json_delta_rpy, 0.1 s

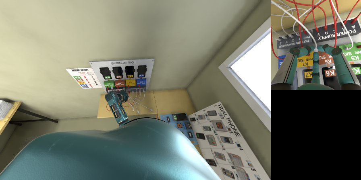R 456 287 200, 71 29 -64, 10 86 51, 12, tips 0 -13 152, 12 7 151, -13 8 151. Base. Head 22 57. Camera 94 26 909, 50 20 -84, 37 -93 0

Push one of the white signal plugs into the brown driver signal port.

{"arm": {"position": {"x": 8.7, "y": 6.8, "z": 2.1}, "rotation": {"roll": -2.3, "pitch": -1.1, "yaw": 3.1}, "grip": 0.00, "index": {"index_x": 0.0, "index_y": -1.0, "index_z": -0.1}}}
